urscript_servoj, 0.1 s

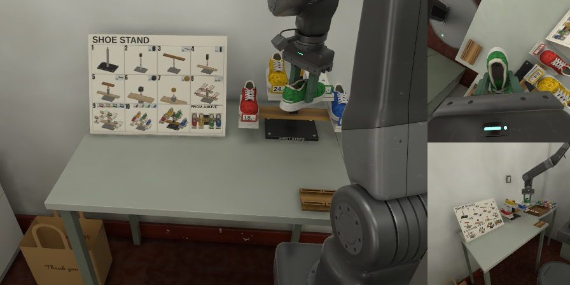R joints -17 25 94 0 61 -112, 490 61 239, 0 0 -100, 78 63 0, 40. Torso joints 453. Base. Camera -324 223 687, 80 5 -60, 6 -100 0
servoj([-0.2913, 0.4428, 1.6399, 0.0024, 1.0589, -1.9623])
rq_move(162)
set_torso([0.453])
set_base([0.000, 0.000, 0.0000])

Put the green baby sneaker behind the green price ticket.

servoj([-0.2532, 0.4829, 1.5644, 0.0025, 1.0947, -1.7212])
rq_move(169)
